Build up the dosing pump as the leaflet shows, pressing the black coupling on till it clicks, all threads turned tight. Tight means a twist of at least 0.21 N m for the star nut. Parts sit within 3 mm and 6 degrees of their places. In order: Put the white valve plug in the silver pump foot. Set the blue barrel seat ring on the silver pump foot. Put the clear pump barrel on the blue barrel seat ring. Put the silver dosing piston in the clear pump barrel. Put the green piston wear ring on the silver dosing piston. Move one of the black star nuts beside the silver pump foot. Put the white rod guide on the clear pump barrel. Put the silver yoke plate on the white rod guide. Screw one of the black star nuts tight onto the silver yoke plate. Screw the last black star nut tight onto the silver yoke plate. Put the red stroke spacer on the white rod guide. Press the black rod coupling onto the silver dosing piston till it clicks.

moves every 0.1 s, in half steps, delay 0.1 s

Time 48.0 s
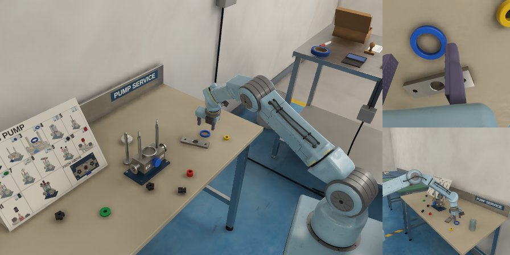C536 R533732565505599514587503451059e560642493

R500504500483518507500
R500506500491510504500
R499504498496504502500
R500502500
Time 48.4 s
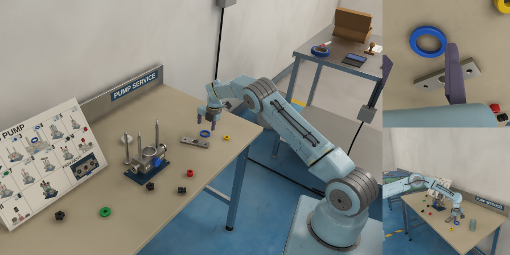C536 R533733565500600500579500439066e564647498

hold
hold
R496510495
R494520490
R491530489
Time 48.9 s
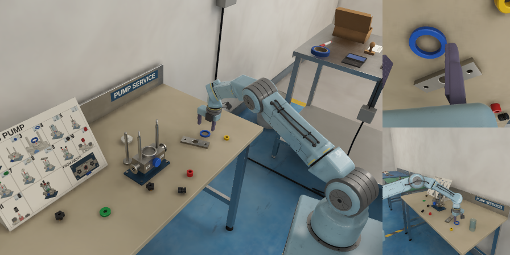C536 R533733565500600500579500439066e564647498

R492534490
R495526493
R499514498500500500473
R499506503
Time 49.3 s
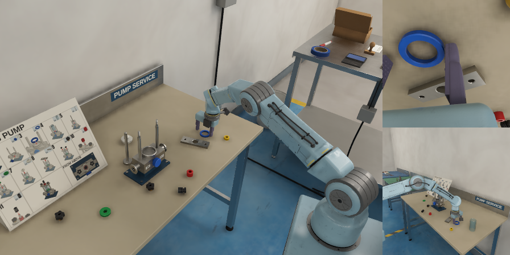C536 R531740562500600500579500439066e562650498

hold
hold
hold
hold
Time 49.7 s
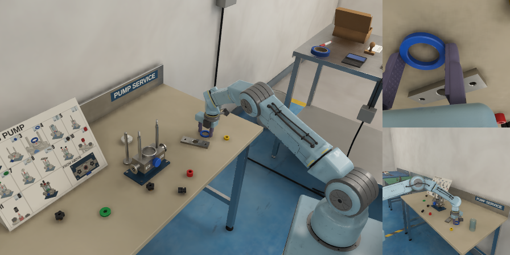C536 R531741562500600500579500439049e562651499

hold
hold
R499488498
R498472494
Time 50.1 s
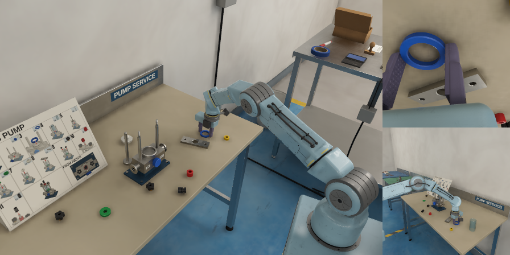C536 R531741562500600500579500439048e562651499

R489450485
R477434475500498500500
R463420463
R455416454500496500500e480444452
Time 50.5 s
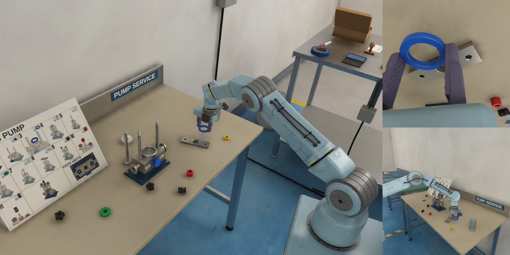C536 R528729558500600500580500440048e562644495

R452414451500496500500
R449414450500496500500
R452416453500496500500
R452416451498496501500
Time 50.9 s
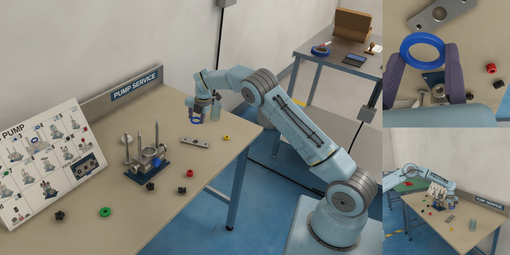C536 R519713549500600501581501441048e558632485

R451414449498496501500
R451414449500496500500
R452416451499496498500
R450414451499496498500
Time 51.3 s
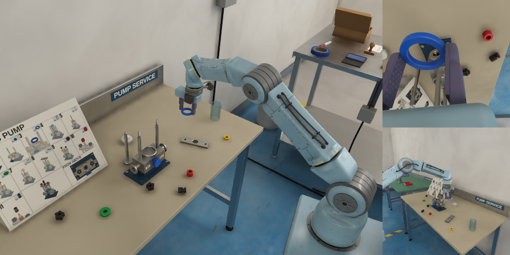C536 R507692537499600500583501444048e557623476

R449420450500496500500
R448428448e482494466
R441446440500496500500e473502466
R431468431
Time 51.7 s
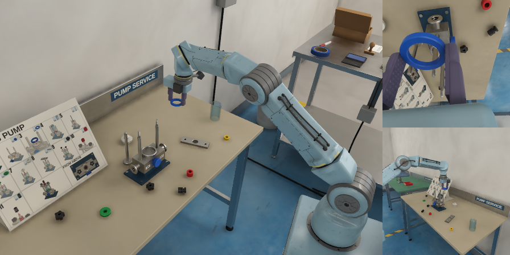C536 R496675525499600500584501446048e554620469

R427486426500496500500
R426498425500496500500
R428508426498496501500
R437522437500496500500
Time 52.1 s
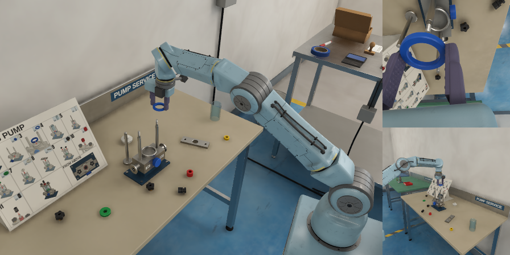C536 R480673509500600500586500449048e547624462

R456548455500496500500
R474576474
R492592490498498501500
R498590496500496500500
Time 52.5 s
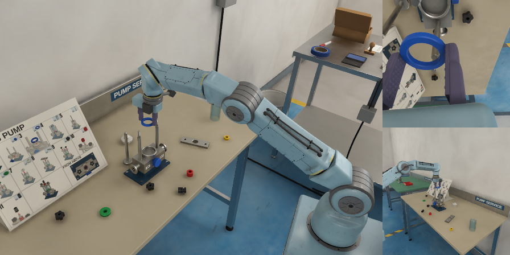C536 R472685501500600500587500451048e541629458

R500574500
R500546500
R501520502
hold
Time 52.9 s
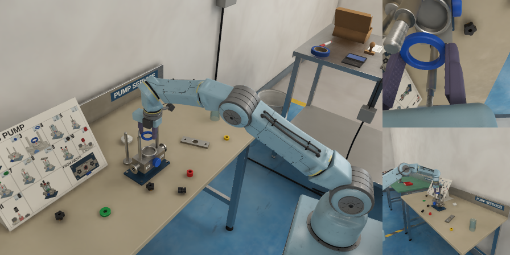C536 R472698500500600500588500452048e539632457

R500498500
hold
hold
hold
R501506502
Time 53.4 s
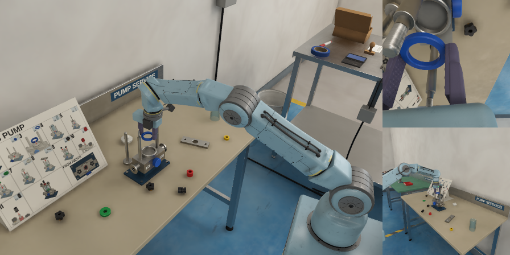C536 R472698500500600500588500452048e539632457

R503516501
R502532499498500501500e494510496
R500544500
R500554500
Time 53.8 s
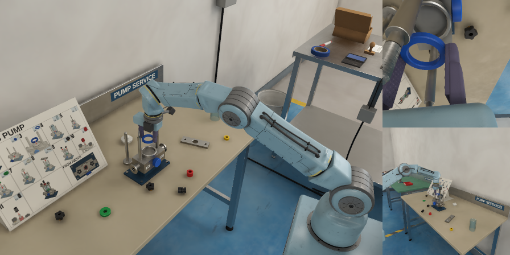C536 R472703500500600499588500452048e539633457

R500552500
R500544500
R500534500
R500520500
